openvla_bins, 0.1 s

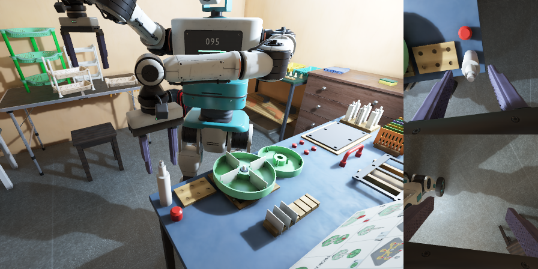R -446 -279 828, 0 86 50, -98 -10 18, 128. L -113 82 580, 0 86 50, -85 26 -45, 62. Base. Camera 517, 0 -86 -50

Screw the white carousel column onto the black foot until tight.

128 128 128 128 128 128 255 128 137 133 128 128 128 123 128 128 128
